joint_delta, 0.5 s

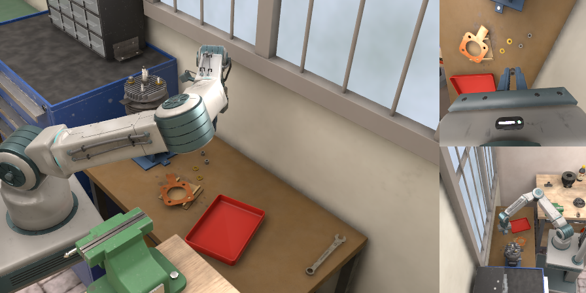R joints 49 69 86 105 -69 81 -66, 555 20 164, -1 1 -100, 87 49 0, 12. Torso joints 503. Base. Camera -38 -881 943, 45 65 -61, 83 -56 2

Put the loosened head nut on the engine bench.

R473568377516402394745488
